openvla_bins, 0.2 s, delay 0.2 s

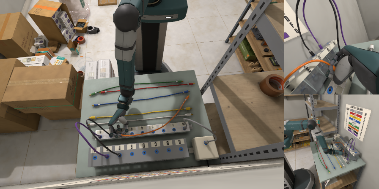R -100 208 757, 39 91 -13, -92 37 -15, 0, tips 18 35 106, 19 51 108, 7 45 63. Base. Camera 827, -3 -44 -90

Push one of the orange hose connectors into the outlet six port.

128 128 128 128 128 128 0 128 128 128 128 128 128 128 128 128 128 128 128
